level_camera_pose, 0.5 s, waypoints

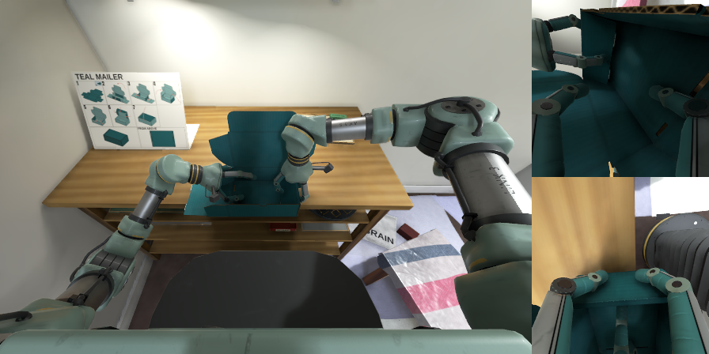R 99 524 380, 6 100 0, -57 3 -82, 55, tips 0 -29 147, 29 16 147, -37 24 147. L -75 516 410, 85 49 21, -25 71 -66, 97, tips 0 54 146, 50 -29 147, -50 -29 147. Base. Head 0 50. Camera 568, 0 77 64, 100 0 0
R525631345506600500443503418055t500500500i500500500m500500500 L481629353585549521475571434097t500500500i500500500m500500500 B500500500 E500500

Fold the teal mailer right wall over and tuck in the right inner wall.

R526633347510599500450505414041t500512500i491495500m499498500 L481633352584549522475572435119t500536494m502501501
